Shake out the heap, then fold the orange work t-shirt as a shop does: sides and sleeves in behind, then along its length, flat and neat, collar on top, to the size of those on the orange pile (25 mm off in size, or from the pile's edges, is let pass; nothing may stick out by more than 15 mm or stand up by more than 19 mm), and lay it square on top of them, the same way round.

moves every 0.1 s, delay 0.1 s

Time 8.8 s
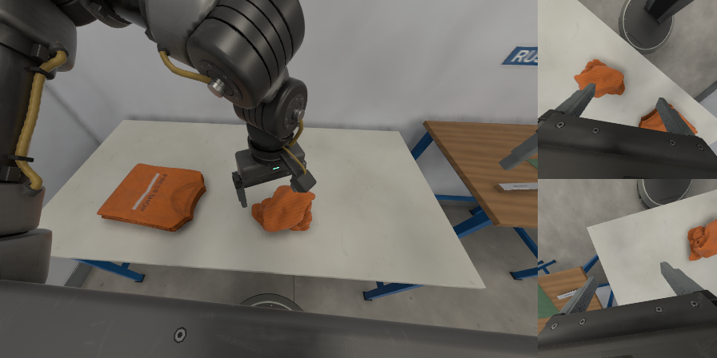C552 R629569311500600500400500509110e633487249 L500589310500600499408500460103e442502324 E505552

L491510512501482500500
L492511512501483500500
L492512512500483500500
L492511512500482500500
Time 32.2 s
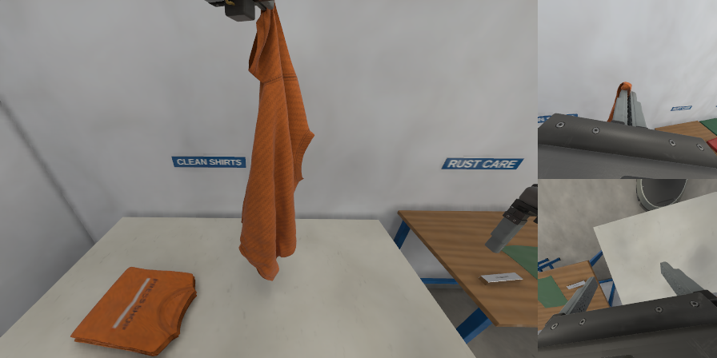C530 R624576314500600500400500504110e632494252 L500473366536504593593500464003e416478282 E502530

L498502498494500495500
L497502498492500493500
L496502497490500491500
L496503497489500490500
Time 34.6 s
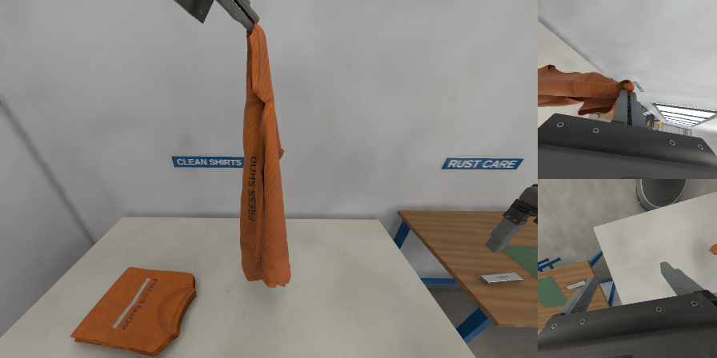C530 R625576314500600500400500504110e632494252 L493483358559548565556418510003e408486290 E502530

L498502495488500490500
L498503495488499490500
L498504496488498490500
L497504496488498491500
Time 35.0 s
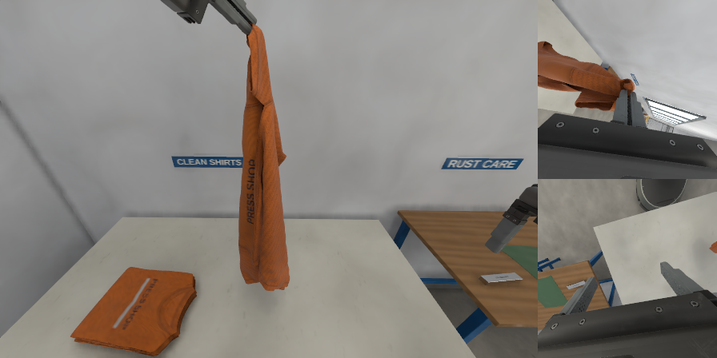C530 R624576314500600500400500504110e632494252 L493484357565550557543414525003e405489293 E502530

L497503497488495493500
L497503497488493495500
L497503496488491496500
L497504496487491496500e505493494
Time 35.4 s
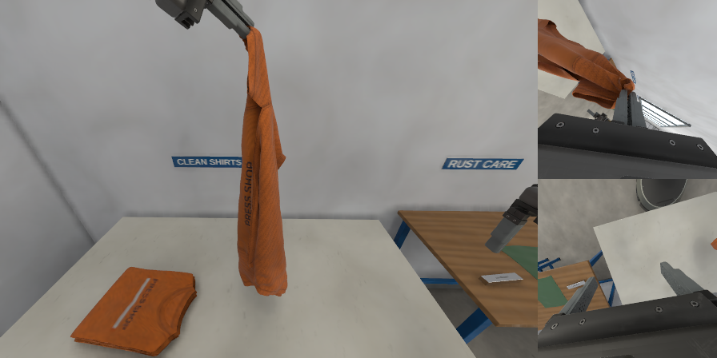C530 R625576314500600500400500504110e633494252 L491486356566553554533416543003e406489293 E502530

L497504496487491496500e504491490
L497504497488491496500e503491490
L496504497488491496500e503492491
L496504497488491496500e504494494
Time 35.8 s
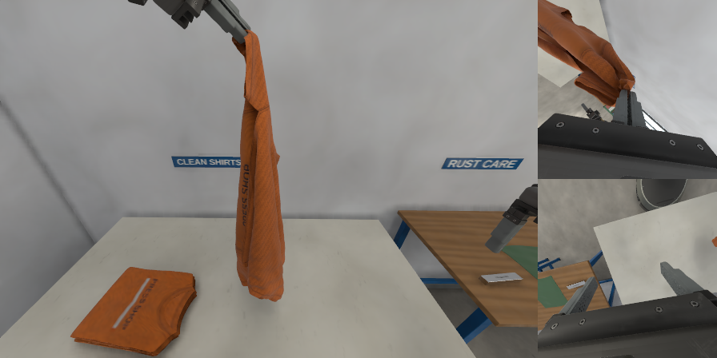C530 R624576314500600500400500504110e632494252 L490488354562559552521424561003e408485290 E502530

L496504497488491496500e505495494
L497504497488491496500e504495494
L497504497488491495500e504496495
L497504496488491495500e505494496
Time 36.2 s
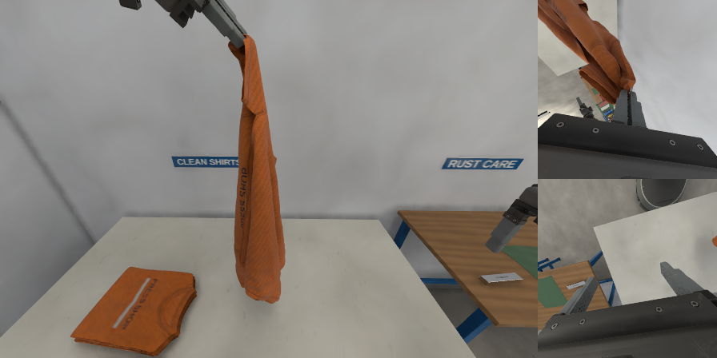C530 R624576314500600500400500504110e632494252 L489489353559564549508435575003e409483287 E502530

L496505497487491496500e505495495
L497504497487492496500e506495496
L497504496488492496500e505496496
L497504496488491496500e504497496
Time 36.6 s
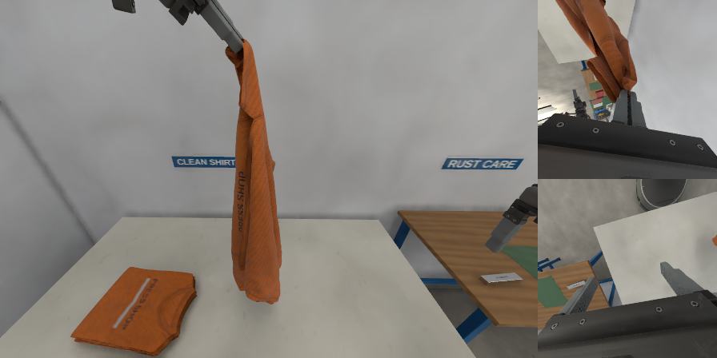C530 R625576314500600500400500504110e632494252 L488491352558569544495449586003e412481286 E502530

L497504496488491496500e504497497
L497504496487491496500e505498498
L497504496488491496500e503497497
L498504496488491495500e503498498
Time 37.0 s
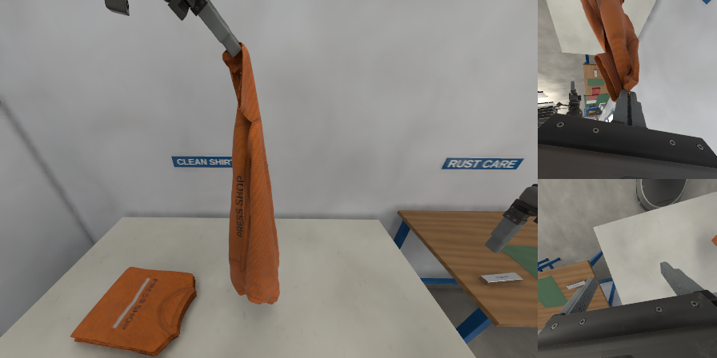C530 R624576314500600500400500504110e632494252 L486493351556573539481466592003e413480285 E502530

L498504497488491495500e502499498
L497505497487491496500e503499499
L497504497488491496500e502498500
L498504496488491496500e501499500
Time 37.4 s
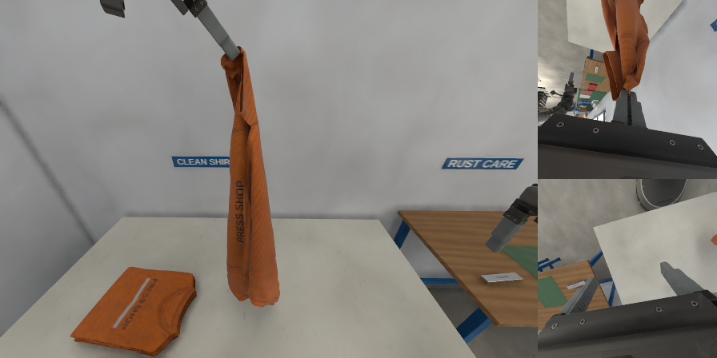C530 R625576314500600500400500504110e632494252 L486495349556576533467483593003e414479284 E502530

L498505496488492496500e500500499
L498505496487492495500e500501501
L497504496487491495500e500501501
L498504496488491496500e499501500
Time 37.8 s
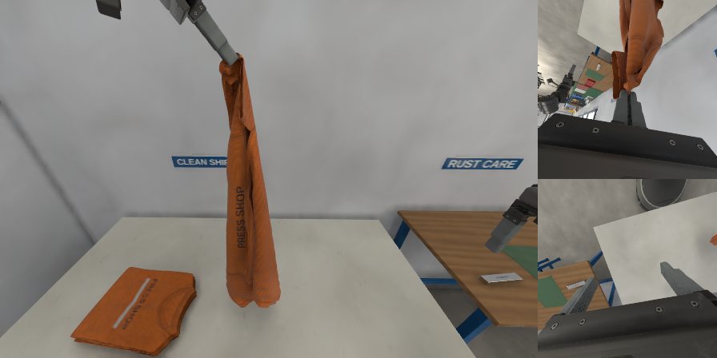C530 R624576314500600500400500504110e632494252 L485497348557578526456502590003e414480284 E502530

L498503497489492497500
L499503497491493497500
L499502498493495497500
L499502498495496498500
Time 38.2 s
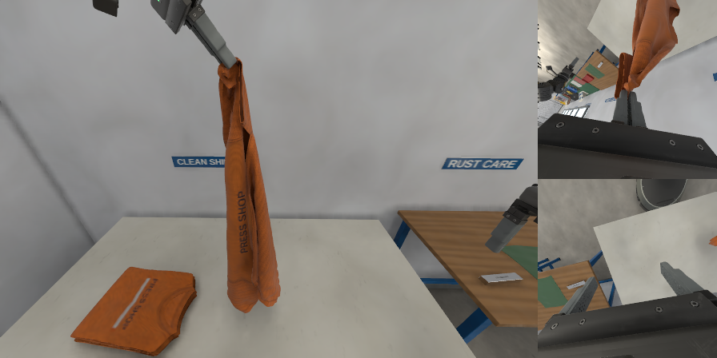C530 R624576314500600500400500504110e632494252 L484498347558579521447517583003e414480285 E502530

L499501499497498499500
hold
hold
hold
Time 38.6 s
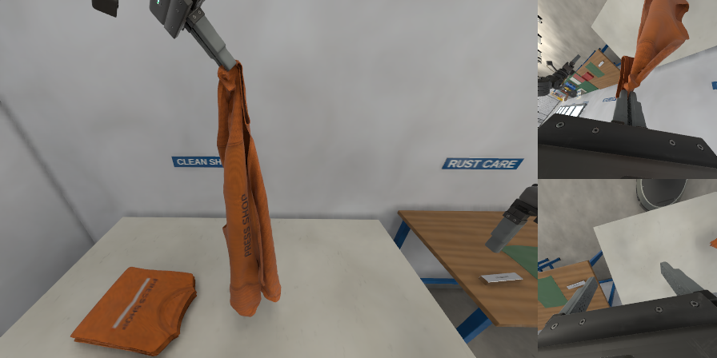C530 R625576314500600500400500504110e632494252 L484499346558579520445521581003e414480286 E502530

hold
hold
hold
hold
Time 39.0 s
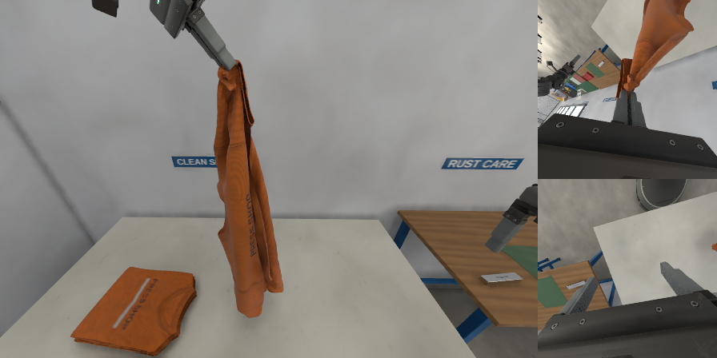C530 R624576314500600500400500504110e632494252 L484499346558579520445521581003e414480286 E502530

R500501499500499500500
R502502499501497500500
R503504499501494501500
R504505498501491501500
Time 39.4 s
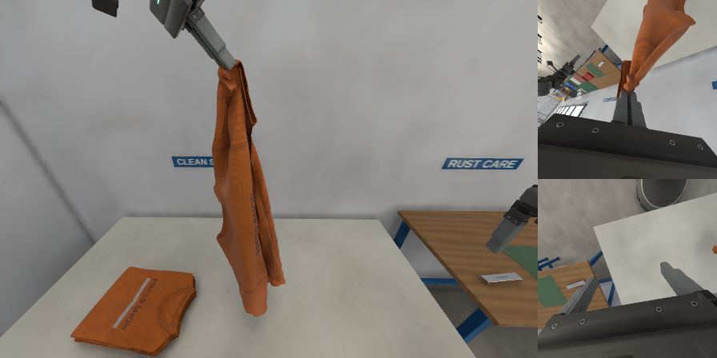C530 R625576314500600501400500501110e633495251 L484499346558579520445521581003e414480286 E502530

R505507497502489501500
R505509497502486501500
R506511497503484502500e507506492
R506513497503481502500e508506491
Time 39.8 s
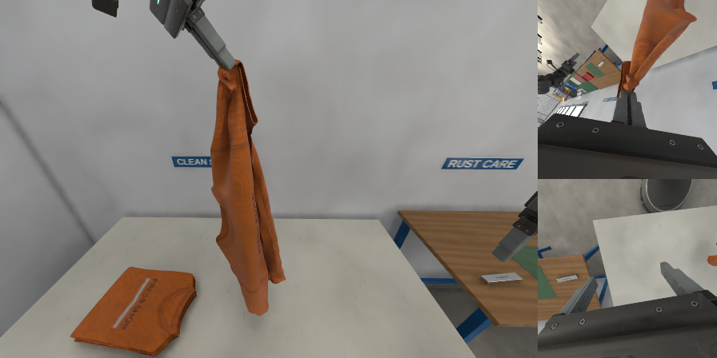C530 R627580313498600503401498483110e636497248 L484499346558579520445521581003e414480286 E502530

R506515496504479502500e510509489
R505517496505477502500e511511489
R505519496506475502500e512513488
R504520496506473502500e513515488
